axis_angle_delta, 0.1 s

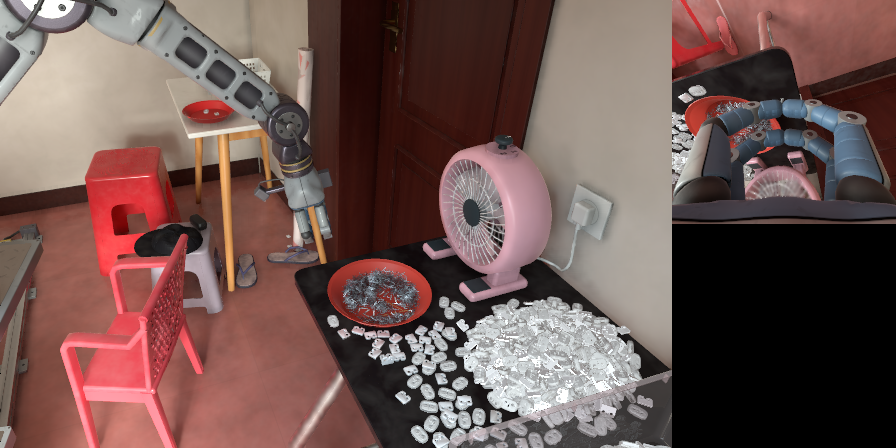R 962 82 169, 24 -2 -97, 6 100 0, 0, tips 18 -8 130, 18 6 131, -18 6 130, -18 -6 130. Base. Camera 836 -780 760, 15 83 -54, 98 -18 1

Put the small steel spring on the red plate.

position: 0.0 0.0 0.0; thumb: 0.0 0.2 -0.1; index: 0.0 -0.4 -0.2; middle: 0.0 -0.4 -0.2; ring: 0.0 0.4 -0.2
base: 0.0 0.4 0.2
